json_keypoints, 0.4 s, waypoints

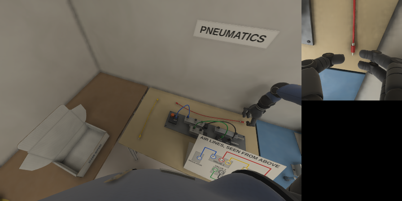R 596 -781 54, -1 -10 -99, 97 -23 1, 32, tips 0 -28 158, 15 26 160, -15 26 160. Base. Camera 131 -11 922, 60 2 -80, 2 -100 -1
{"arm": {"points": [598.2, -769.1, 173.7, 571.3, -775.3, 54.1, 621.7, -787.4, 54.6], "thumb": [0.0, -28.0, 158.0], "index": [15.2, 26.4, 160.0], "middle": [-15.2, 26.3, 159.8]}, "base": [0.0, 0.0, 0.000]}

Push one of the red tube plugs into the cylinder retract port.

{"arm": {"points": [601.4, -762.0, 156.1, 577.8, -769.8, 36.5, 622.3, -779.7, 37.0], "thumb": [0.0, -24.0, 157.0], "index": [15.2, 23.4, 159.0], "middle": [-15.2, 24.3, 158.8]}, "base": [0.1, 0.0, 0.000]}
